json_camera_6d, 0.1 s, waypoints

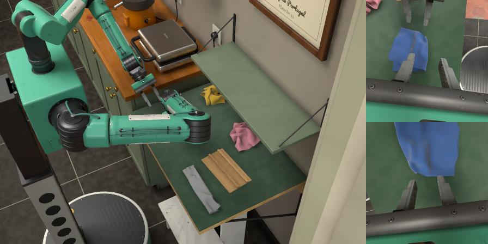R -21 10 1935, 14 49 86, 87 -48 13, 38. L -135 -98 1961, 51 85 14, -84 52 -13, 44. Base. Camera 1504, -5 -69 -72
{"right": {"position": [-0.021, 0.010, 1.935], "rotation": [-0.480, -0.726, 0.492, 0.866, -0.482, 0.134], "gripper": 0.038}, "left": {"position": [-0.135, -0.098, 1.961], "rotation": [0.184, 0.054, -0.981, -0.843, 0.522, -0.129], "gripper": 0.044}, "base": [0.000, 0.000, 0.000]}

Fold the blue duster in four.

{"right": {"position": [-0.003, 0.008, 1.941], "rotation": [-0.467, -0.734, 0.493, 0.881, -0.430, 0.195], "gripper": 0.038}, "left": {"position": [-0.129, -0.112, 1.952], "rotation": [0.198, -0.059, -0.978, -0.866, 0.457, -0.203], "gripper": 0.048}, "base": [0.000, 0.000, 0.000]}
